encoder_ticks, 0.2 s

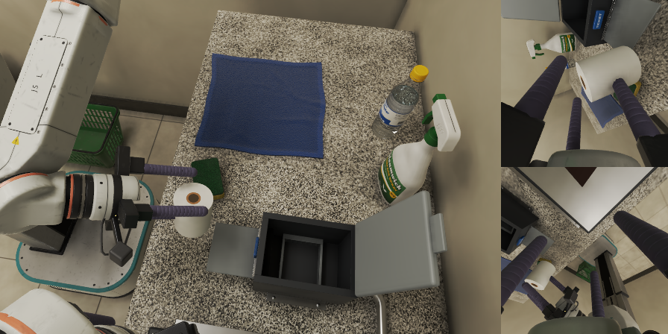R joints 157 15 -4 92 145 75 156, 608 -369 200, 0 0 -100, 0 -100 0, 116. L joints 110 -6 74 96 -77 -128 87, 605 -130 151, 81 31 -50, -40 -35 -85, 77. Torso joints 759. Camera 733 -330 677, -6 46 -88, 99 15 1
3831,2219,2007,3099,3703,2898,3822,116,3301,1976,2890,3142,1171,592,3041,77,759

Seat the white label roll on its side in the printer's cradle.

3831,2219,2007,3100,3703,2895,3823,116,3283,2008,2947,3085,1189,635,3018,63,760
